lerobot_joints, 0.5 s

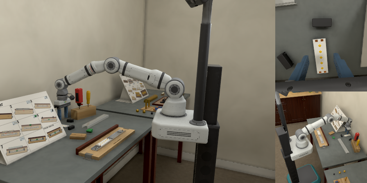R joints 1 68 50 0 62 12, 786 -12 70, -1 0 -100, 23 97 0, 52. Torso joints 609. Base. Camera 35 1494 587, 16 -97 -20, -98 -17 3
{"j1.pos": 1.0, "j2.pos": 67.7, "j3.pos": 50.5, "j4.pos": 0.3, "j5.pos": 62.5, "j6.pos": 12.0, "grip.pos": 47, "t1.pos": 608.8, "forward.pos": 0.0, "left.pos": 0.0, "turn_left.pos": 0.0}

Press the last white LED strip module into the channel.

{"j1.pos": 1.6, "j2.pos": 74.0, "j3.pos": 39.8, "j4.pos": 0.2, "j5.pos": 66.5, "j6.pos": 11.6, "grip.pos": 47, "t1.pos": 608.8, "forward.pos": 0.2, "left.pos": 0.0, "turn_left.pos": 0.0}
